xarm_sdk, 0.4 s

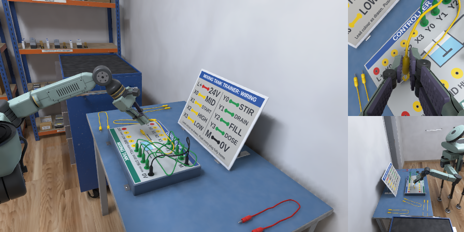R 758 149 136, 53 -36 -77, -82 -46 -34, 11. Base. Camera 219 -511 560, 67 61 -43, 69 -72 6
arm.set_servo_cartesian([757.8, 148.6, 136.4, -155.9, -32.5, -73.9])
arm.set_gripper_position(75)
base.move(0.0, 0.0, 0.0)

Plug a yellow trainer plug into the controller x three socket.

arm.set_servo_cartesian([771.5, 116.5, 130.7, -159.1, -63.0, -61.8])
arm.set_gripper_position(0)
base.move(0.0, 0.1, 0.0)
